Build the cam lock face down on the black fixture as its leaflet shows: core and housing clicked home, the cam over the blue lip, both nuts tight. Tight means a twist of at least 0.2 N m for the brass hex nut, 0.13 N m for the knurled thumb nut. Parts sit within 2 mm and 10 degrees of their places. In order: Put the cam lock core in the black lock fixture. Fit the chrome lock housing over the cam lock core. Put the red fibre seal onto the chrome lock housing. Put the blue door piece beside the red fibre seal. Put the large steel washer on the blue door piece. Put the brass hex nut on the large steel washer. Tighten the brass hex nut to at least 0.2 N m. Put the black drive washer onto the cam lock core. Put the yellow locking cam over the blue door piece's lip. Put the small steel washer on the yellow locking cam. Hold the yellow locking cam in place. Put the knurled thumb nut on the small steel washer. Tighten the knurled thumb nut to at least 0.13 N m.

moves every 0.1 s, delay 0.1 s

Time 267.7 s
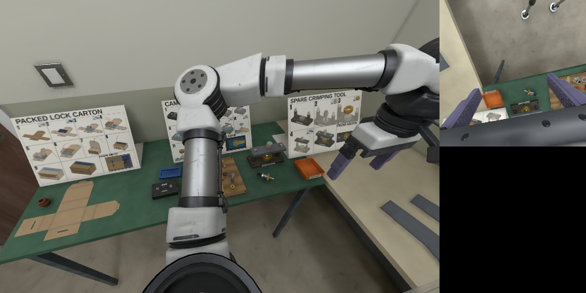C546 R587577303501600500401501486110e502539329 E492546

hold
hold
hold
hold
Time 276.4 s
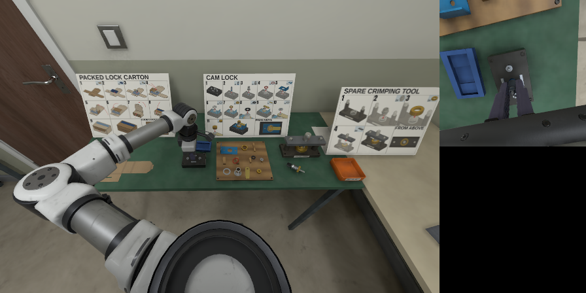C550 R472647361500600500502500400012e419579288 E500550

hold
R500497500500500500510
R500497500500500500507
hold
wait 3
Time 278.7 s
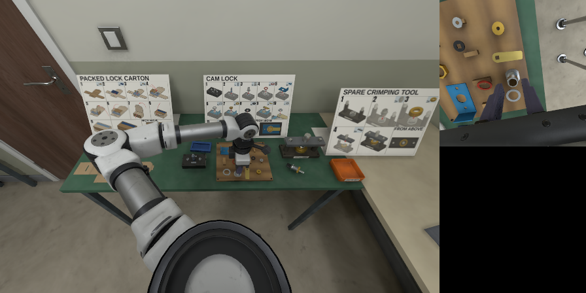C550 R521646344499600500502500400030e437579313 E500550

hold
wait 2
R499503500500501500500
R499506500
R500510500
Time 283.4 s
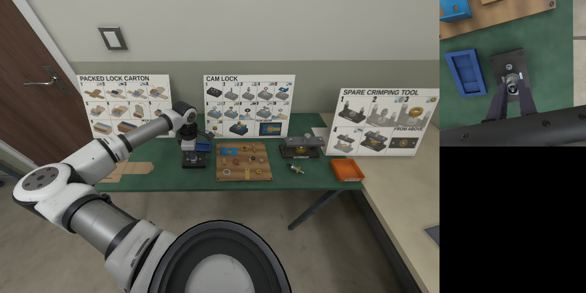C550 R472647361500600500500500400018e419579288 E500550

R500508500
R500510500
R500511500
hold
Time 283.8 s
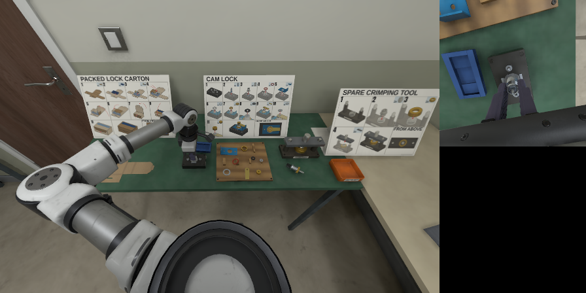C550 R472648361500600500500500400018e419580289 E500550

hold
R500504500
R500498500
R500497500
hold
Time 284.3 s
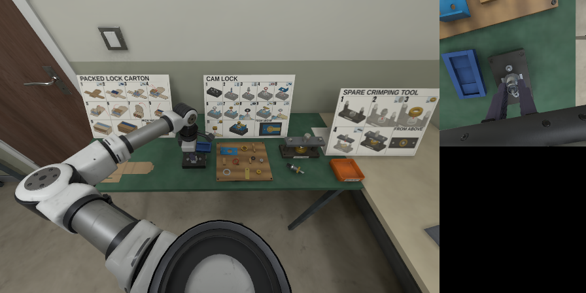C550 R472648361500600500500500400018e419579288 E500550

hold
R500497500500500500510
R500497500500500500508
hold
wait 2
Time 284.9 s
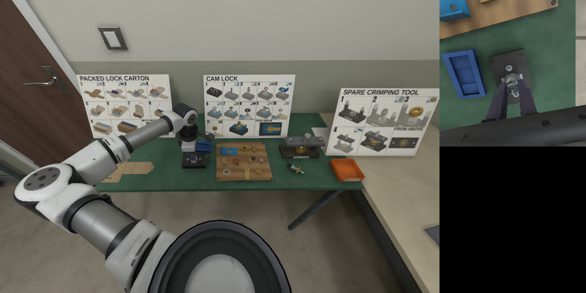C550 R472647361500600500500500400026e419579288 E500550

hold
R501493500
R502478499
R516475499500500500506
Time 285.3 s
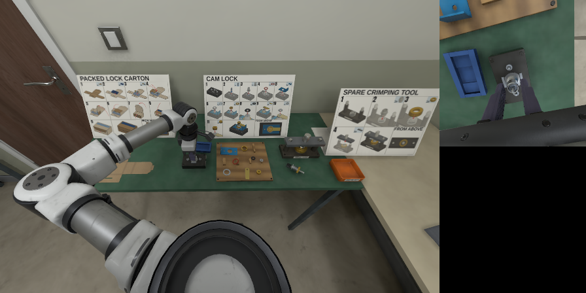C550 R473645361500600500500500400026e419577288 E500550

R538485499e511495521
R554499500500500500512e517504532
R560508499
R560514499
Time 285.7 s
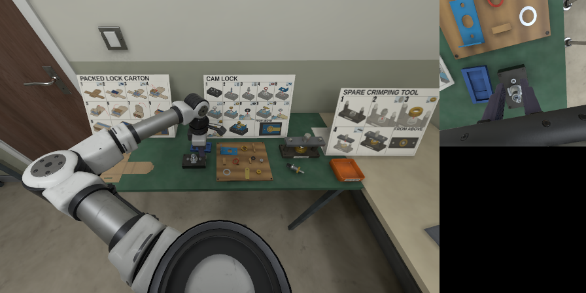C550 R486639360500600500500500400026e423576295 E500550

R558519498
R551522499
R540522499500500500500
R526516499
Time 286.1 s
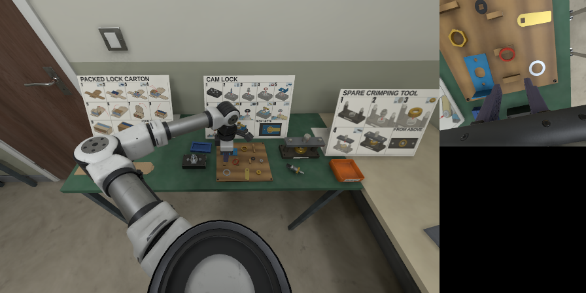C550 R512649360500600500500500400038e437581313 E500550

R512508499
R502502500
hold
hold
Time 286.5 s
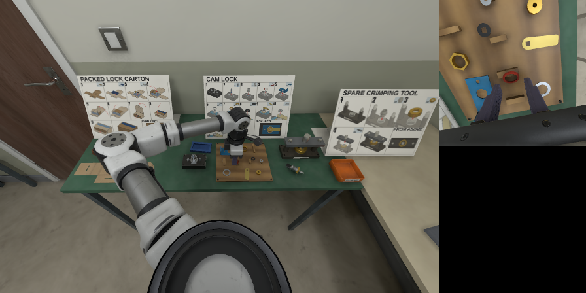C550 R517652359500600500500500400038e439583315 E500550

R500502501500499500500
R500506501
R500510500500499500500e500508500
R500513500e500509500
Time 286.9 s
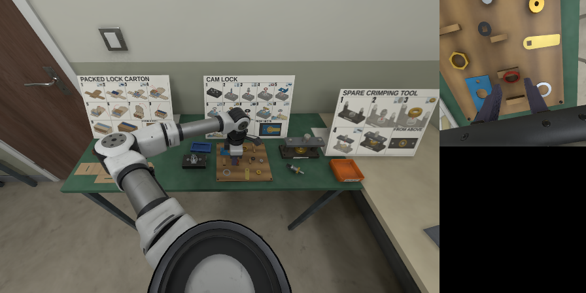C550 R517653360500600500501500400038e439584315 E500550

R500511500e499508499
R500506500
hold
hold
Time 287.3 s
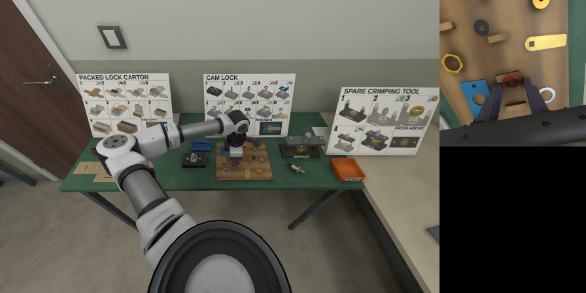C550 R517655360500600500501500400038e439584315 E500550

hold
R500500500500500500462
hold
hold
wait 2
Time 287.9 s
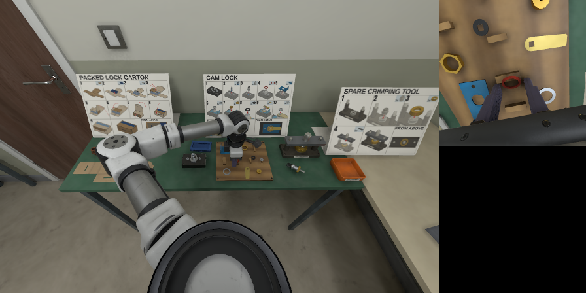C550 R517655360500600500501500400029e439584315 E500550

hold
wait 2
R497500500
R493500500
R489500500
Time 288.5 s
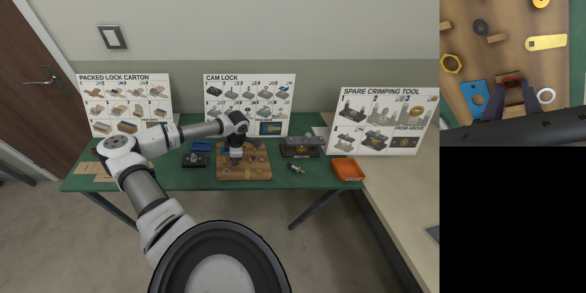C550 R516655360500600500501500400028e438584314 E500550

R488500500
R491500500500500500511
R496500499
hold
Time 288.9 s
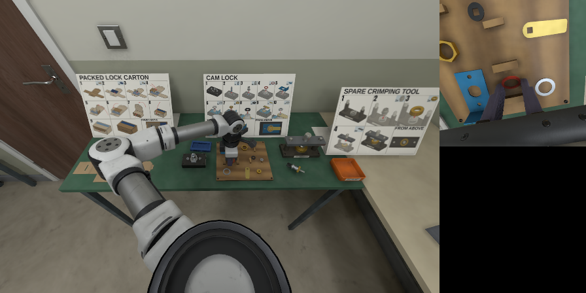C550 R512655360500600500501500400028e436584312 E500550

hold
hold
hold
hold
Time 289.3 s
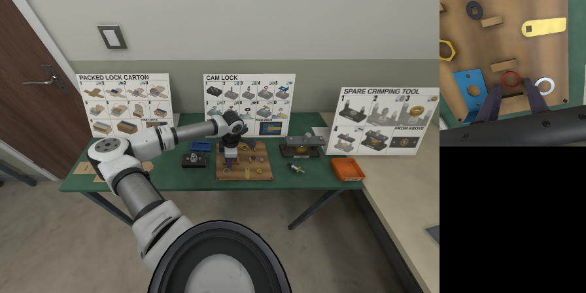C550 R512655359500600500501500400039e436584312 E500550

hold
R505500500
R510500500500501500500
R509501500
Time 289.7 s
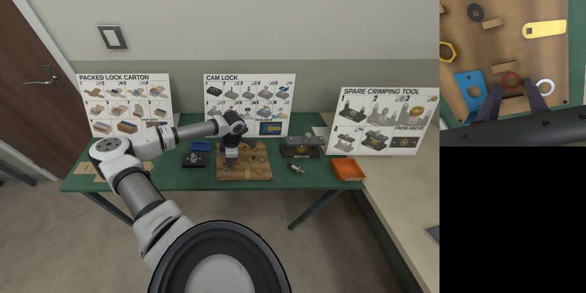C550 R514655359500600500501500400039e437584313 E500550

R504502500
hold
hold
R500501500500500500461
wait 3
